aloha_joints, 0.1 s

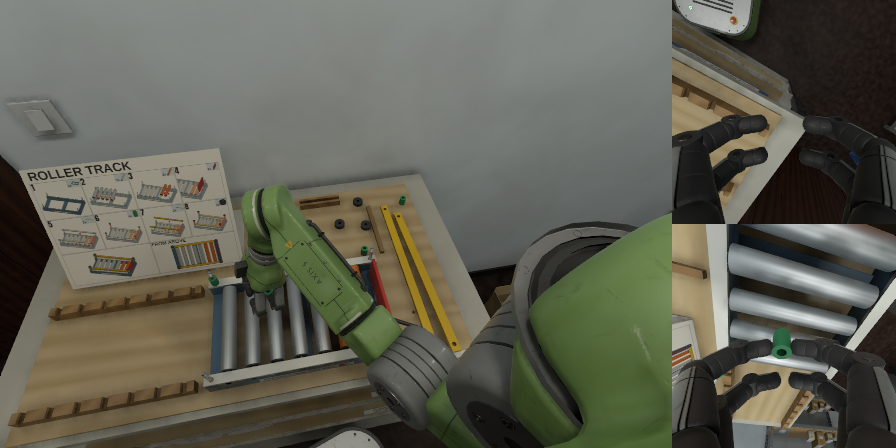R joints -17 -29 84 55 145 134 -28, 442 -23 1006, 1 25 -97, -100 0 -1, 14, tips 19 -17 131, 18 13 131, -18 12 130, -18 -11 130. L joints 45 -8 69 57 108 161 -14, 382 504 1029, 0 0 -100, -23 97 0, 32, tips 19 24 131, 18 -23 131, -18 -24 131, -18 24 130. Torso joints 804. Base. Head -26 52. Camera 100 -31 1644, 55 -27 -79, -44 -90 0
[0.794, -0.141, 1.205, 0.986, 1.887, 2.814, -0.248, 0.25, 0.019, 0.024, 0.131, 0.018, -0.023, 0.131, -0.018, -0.024, 0.131, -0.018, 0.024, 0.130, -0.301, -0.506, 1.470, 0.968, 2.525, 2.332, -0.489, 0.11, 0.019, -0.017, 0.131, 0.018, 0.013, 0.131, -0.018, 0.012, 0.130, -0.018, -0.011, 0.130, 0.804, 0.000, 0.000, 0.000, -0.454, 0.907]

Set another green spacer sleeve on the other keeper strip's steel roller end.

[0.794, -0.141, 1.204, 0.986, 1.887, 2.814, -0.248, 0.26, 0.019, 0.024, 0.131, 0.018, -0.024, 0.131, -0.018, -0.024, 0.131, -0.018, 0.024, 0.131, -0.440, -0.497, 1.443, 1.001, 2.534, 2.325, -0.404, 0.09, 0.019, -0.015, 0.131, 0.018, 0.012, 0.131, -0.018, 0.011, 0.130, -0.018, -0.011, 0.130, 0.804, 0.000, 0.000, 0.000, -0.451, 0.906]
